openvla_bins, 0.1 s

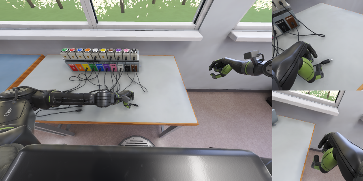R 411 -98 508, -40 38 83, 19 -85 49, 12, tips 17 27 106, 17 67 108, 7 43 74, -10 41 66, -21 39 59. L -27 80 588, 39 63 67, -28 78 -56, 13, tips 17 -27 106, 17 -67 108, 7 -44 75, -10 -40 66, -21 -39 59. Base. Head 1 56. Camera 558, 0 -56 -83

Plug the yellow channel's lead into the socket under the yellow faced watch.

128 128 128 128 128 128 33 128 128 128 128 128 128 128 128 128 128 128 128 128 128 128 129 128 129 128 128 128 36 128 128 128 128 128 128 128 128 128 128 128 128 128 128 128 128 128 128 128 128
